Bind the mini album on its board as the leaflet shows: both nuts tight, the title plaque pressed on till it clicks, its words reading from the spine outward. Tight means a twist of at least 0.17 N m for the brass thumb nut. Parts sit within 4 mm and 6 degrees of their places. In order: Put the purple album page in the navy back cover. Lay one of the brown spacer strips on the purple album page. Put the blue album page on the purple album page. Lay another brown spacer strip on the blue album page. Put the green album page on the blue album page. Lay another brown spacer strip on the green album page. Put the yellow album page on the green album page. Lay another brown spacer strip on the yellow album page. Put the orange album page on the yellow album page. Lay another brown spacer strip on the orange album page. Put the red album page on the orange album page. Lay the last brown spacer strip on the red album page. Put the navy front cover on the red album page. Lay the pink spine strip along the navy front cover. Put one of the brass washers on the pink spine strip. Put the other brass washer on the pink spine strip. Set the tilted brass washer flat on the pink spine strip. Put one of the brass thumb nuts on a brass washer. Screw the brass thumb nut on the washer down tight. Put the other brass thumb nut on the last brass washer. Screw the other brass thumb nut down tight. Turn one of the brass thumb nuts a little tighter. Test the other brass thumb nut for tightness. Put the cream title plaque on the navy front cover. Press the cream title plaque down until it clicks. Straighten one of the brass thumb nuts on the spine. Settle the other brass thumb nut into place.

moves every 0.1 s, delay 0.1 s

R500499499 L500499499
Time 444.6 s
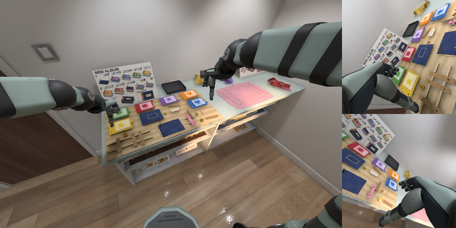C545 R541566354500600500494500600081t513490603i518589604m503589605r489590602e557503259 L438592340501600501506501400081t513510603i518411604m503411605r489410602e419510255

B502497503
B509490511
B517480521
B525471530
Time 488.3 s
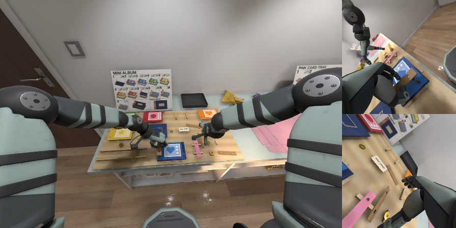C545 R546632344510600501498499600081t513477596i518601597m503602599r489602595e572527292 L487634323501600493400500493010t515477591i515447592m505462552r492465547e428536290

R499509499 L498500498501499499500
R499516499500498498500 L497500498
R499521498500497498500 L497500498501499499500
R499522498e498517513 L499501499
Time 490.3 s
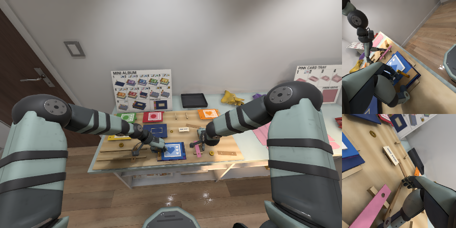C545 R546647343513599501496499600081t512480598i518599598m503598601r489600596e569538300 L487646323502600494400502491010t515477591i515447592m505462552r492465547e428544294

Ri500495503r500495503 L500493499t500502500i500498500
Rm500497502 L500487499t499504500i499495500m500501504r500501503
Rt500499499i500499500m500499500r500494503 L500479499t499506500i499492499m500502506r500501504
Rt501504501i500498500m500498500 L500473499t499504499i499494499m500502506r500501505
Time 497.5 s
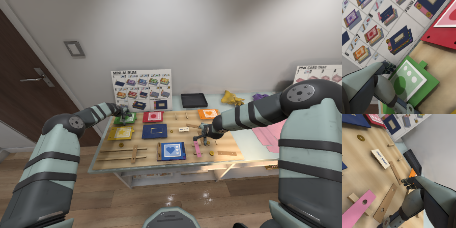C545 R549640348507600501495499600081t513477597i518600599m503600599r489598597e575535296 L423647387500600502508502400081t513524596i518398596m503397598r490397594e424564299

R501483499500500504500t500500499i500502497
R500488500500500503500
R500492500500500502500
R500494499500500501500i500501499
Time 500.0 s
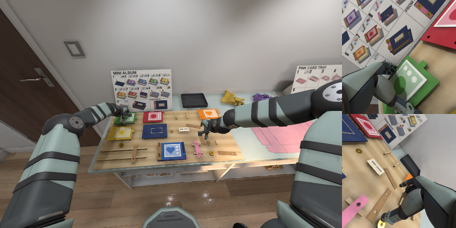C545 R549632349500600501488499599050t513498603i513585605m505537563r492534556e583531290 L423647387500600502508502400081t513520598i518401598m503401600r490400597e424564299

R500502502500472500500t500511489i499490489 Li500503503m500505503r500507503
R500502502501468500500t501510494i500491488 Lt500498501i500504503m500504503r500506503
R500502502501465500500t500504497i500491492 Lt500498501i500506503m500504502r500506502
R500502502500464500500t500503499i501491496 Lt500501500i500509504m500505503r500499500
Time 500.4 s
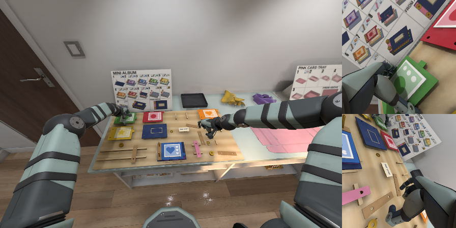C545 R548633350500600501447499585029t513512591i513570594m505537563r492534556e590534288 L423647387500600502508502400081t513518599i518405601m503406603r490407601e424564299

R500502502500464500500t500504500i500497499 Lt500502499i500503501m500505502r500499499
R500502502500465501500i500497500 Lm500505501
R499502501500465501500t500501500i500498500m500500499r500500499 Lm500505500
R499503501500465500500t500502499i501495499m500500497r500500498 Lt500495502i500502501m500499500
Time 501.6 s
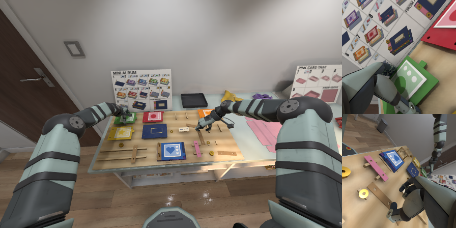C545 R548636352499600500400499490020t514516591i514562591m505537563r492534556e584548300 L423646387500600502508502400081t513516600i518406602m503409605r489407600e424564299

hold
hold
R500500499500499500500
hold
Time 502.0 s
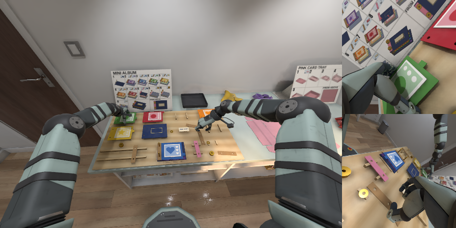C545 R548636352499600500401499489020t513516591i514562591m505537563r492534556e583548300 L423647387500600502508502400081t513516600i518406602m503409605r489407600e424564299

Lt499496501i500510503
hold
hold
R500499499 L500495498
L500489498
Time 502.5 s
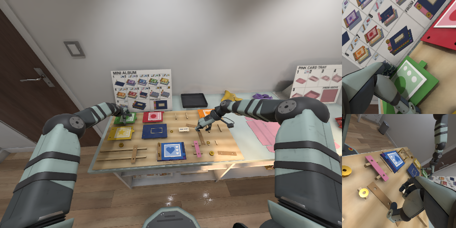C545 R548636352499600499401499488020t513516591i514562591m505537563r492534556e583549300 L423647387500600502508502400081t513517600i518407602m503409605r489407600e424564299

L499479499
L501470497
L510470491
L520476483500499499500e496476492
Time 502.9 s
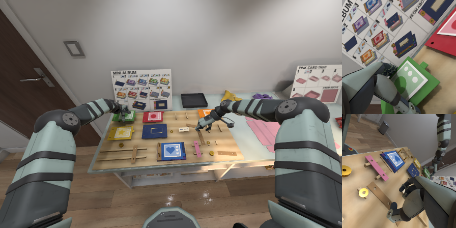C545 R548636352499600499401499488020t513516591i514562591m505537563r492534556e583549300 L423639387500600502508502400081t513517600i518407602m503410605r489407600e424557297

L531487476e498477491
L538496470500500500500
L541499468
L541500468
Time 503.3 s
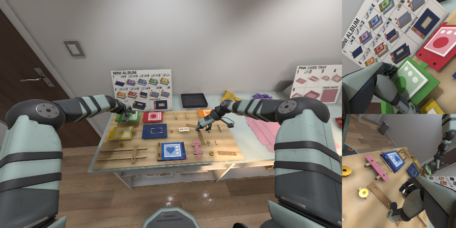C545 R548636352499600499401499488020t513516591i514562591m505537563r492534556e583549300 L436632377500600502508502400081t513517600i518407602m503410605r489407600e423546293

L542500467
L542500467t500496501i499509503m501505500
L541500468
L541501468
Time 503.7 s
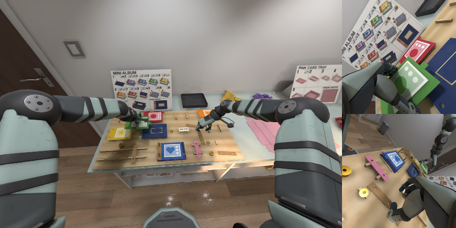C545 R548636353499600499401499488020t513516591i514562591m505537563r492534556e583549300 L454632363500600502508502400081t513517600i518408602m503410605r489407600e428538291

L541500468500501499500
L542500468
L542500467500500500500e528497502
L541500468
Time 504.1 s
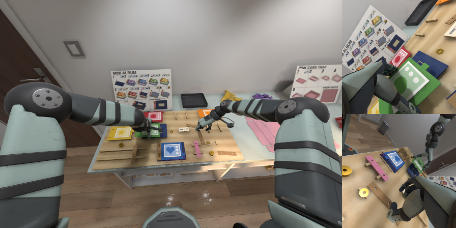C545 R548636353499600499401499488020t513516591i514562591m505537563r492534556e583549300 L473633349501600502507502400081t513517600i518408603m504411605r489407600e439534291

L540500469500500500500
L539500469
L533500473
L526500478
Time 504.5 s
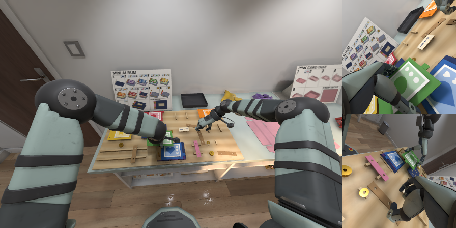C545 R548636353499600499401499488020t513516591i514562591m505537563r492534556e583549300 L491633336501600502507502400081t513517600i518408603m504411605r489407600e453533291

L519500484
L512500489
L507499493
L504499496
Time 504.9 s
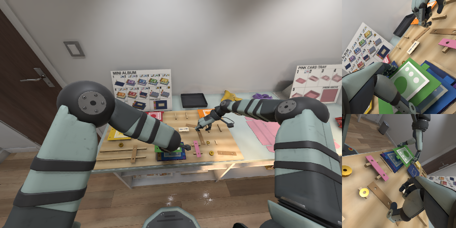C545 R548636353499600499401499488020t513516591i514562591m505537563r492534556e583549300 L500633328501600502507502400081t513517600i518408603m504411605r489407600e462533290

L503499497
hold
L501499498
hold
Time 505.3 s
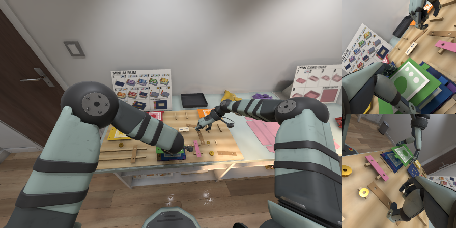C545 R548636353499600499401499488020t513516591i514562591m505537563r492534556e583549300 L502633327501600502507502400081t513517600i518408603m504411605r489407600e464533289

hold
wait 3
L498500499501500500500
hold
hold
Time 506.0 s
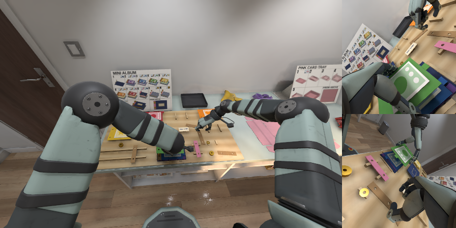C545 R548636353499600499401499488020t513516591i514562591m505537563r492534556e583549300 L502633327501600502507502400081t513517600i518408603m504411605r489407600e464533289

hold
hold
Lt499495502m499504501
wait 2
R499502496 L499500498500500498500
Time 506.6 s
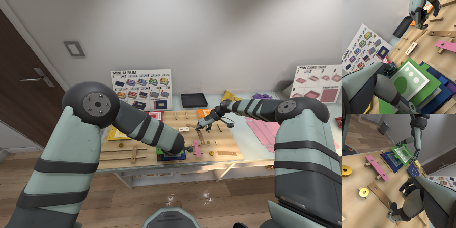C545 R548636353499600499401499488020t513516591i514562591m505537563r492534556e583549300 L502633327501600503507502400081t513518600i518408603m503411605r489407600e464533289

R499506493 L498501497500501495500
R499512489501501499500 L498502496500501492500
R499516487 L498503495500501490500
R499518489 L498503495501501491500
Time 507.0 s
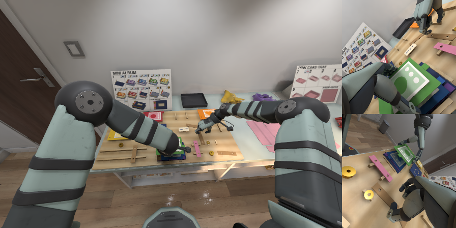C545 R548640349500600500401500489020t513516591i514562591m505537563r492534556e583549300 L502634326510599502506502400081t513518600i518408603m503411605r489407600e460533290

R499518493 L498502497501501494500
R500515496 L499502498
R500509499 L500503499
R499504499 L500505499
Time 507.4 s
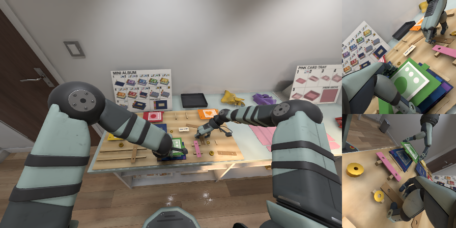C545 R548648347500600500401500489020t513516591i514562591m505537563r492534556e583552301 L502635325517598503505502400081t513518600i517408603m503411605r489407600e455534292

L499506499
L499507499
L499509499
L499513499
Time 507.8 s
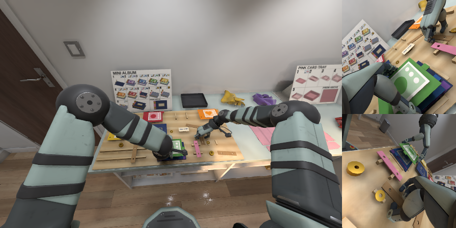C545 R548648347500600500401500489020t513516591i514562591m505537563r492534556e583553302 L502638326517598503505502400081t513518600i517408603m503411605r489407600e456536293

L499516499
L499514499
L499508499
L499503498
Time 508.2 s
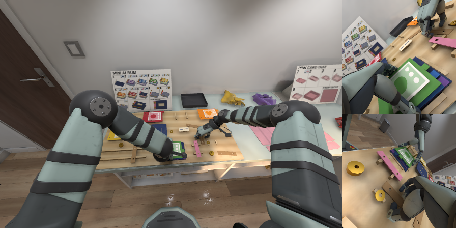C545 R548648347500600500401500489020t513516591i514562591m505537563r492534556e582553301 L502645326517598503505502400081t513518600i517408603m503411605r489407600e458541295

L499502498t498494502m501504501
hold
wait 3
R499500499
hold
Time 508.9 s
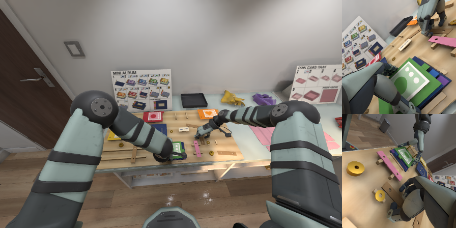C545 R548648347500600500401500489020t513516591i514562591m505537563r492534556e583553302 L502645326517598503506502400081t513518600i518408603m503410605r489407600e458542296

hold
hold
Rt500504500i500497500
Rt501505500i501495500
hold
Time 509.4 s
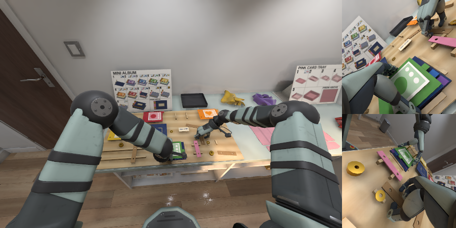C545 R548649347500600500401500489020t513517591i514561591m505537563r492534556e582553302 L502645326517598503506502400081t513518600i518408603m503410605r489407600e458542296

Rt501503500i501495500
Ri500495500
Rt500502500
Rt500502500i500495501
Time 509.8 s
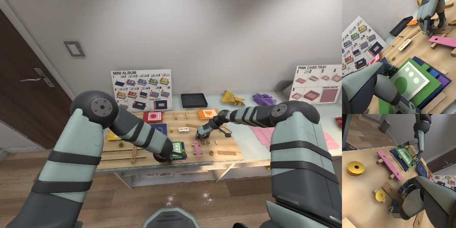C545 R548649347500600500401500489012t515522591i515555591m505537563r492534556e582553302 L502645326517598503506502400081t513518600i518408603m503410605r489407600e458542296

Rt500503500i501495501
Rt500504500i500497500
R500500499t500502498i500498498m500500499
Rt500504497i501496497m500500497r500500498
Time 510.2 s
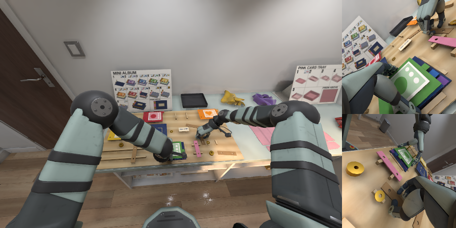C545 R548648347500600500401500489009t515523592i515552593m505537563r492534556e583553302 L502645326517598503506502400081t513518600i518408603m503410605r489407600e458542296

hold
Rt500504499i500496499m500500497r500500497
Ri500497500m500500497
Rt500501502i500500502m500500503r500500502 L499499499
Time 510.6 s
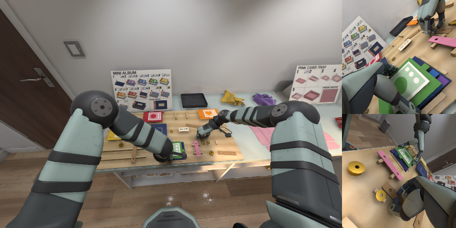C545 R548649347500600500401500489003t515527589i516548590m505537560r492534554e583553302 L502645326517598503506502400081t513518600i518408603m503410605r489407600e458542296

Rt500503502i500497502
Rt500503501i500497501
Rt500505500i500496500
Rt500505500i501497500
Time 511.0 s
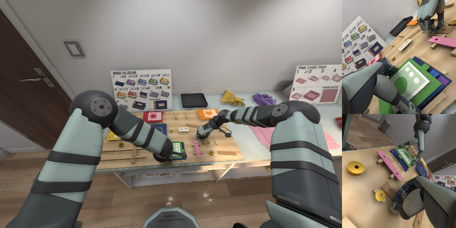C545 R548648347500600500401500489000t515530591i516545592m505537562r492534555e583553302 L502645326517598503506502400081t513518600i518408603m504410605r489407600e458541296

hold
Rt500504500i500498500
Rt500501499
Rt500503498i500496498m500500498r500500499 Lt499497501i500505502m500503501
Rt501505497i501494497m500500497r500500497 Lt500499500i500501500m500501500
Lt500501500i500500499m500499500r500499500
